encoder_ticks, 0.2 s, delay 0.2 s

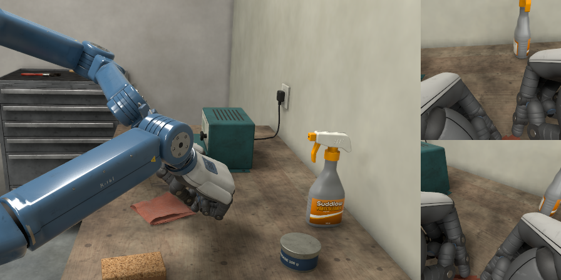R joints 44 25 -50 93 52 -63 38, 762 28 25, -21 41 -89, 94 32 -8, 0, tips 30 62 114, 24 68 177, 9 62 106, -14 57 94, -32 55 85. L joints 62 42 -85 111 26 -65 115, 744 76 22, 14 -46 -88, -91 -41 7, 0, tips 30 -63 114, 24 -68 177, 9 -62 106, -14 -57 94, -31 -55 85. Torso joints 468. Camera 762 -856 469, 3 95 -30, 100 -2 4
2546,2334,1477,3104,2642,1336,2481,0,30,62,114,24,68,177,9,62,106,-14,57,94,-32,55,85,2757,2528,1078,3314,2347,1303,3354,0,30,-63,114,24,-68,177,9,-62,106,-14,-57,94,-31,-55,85,468

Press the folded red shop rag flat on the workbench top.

2546,2334,1477,3104,2642,1336,2481,0,30,62,114,24,68,177,9,62,106,-14,57,95,-31,55,86,2755,2527,1078,3312,2344,1305,3355,0,31,-63,115,24,-68,177,9,-62,106,-14,-57,95,-31,-55,85,468
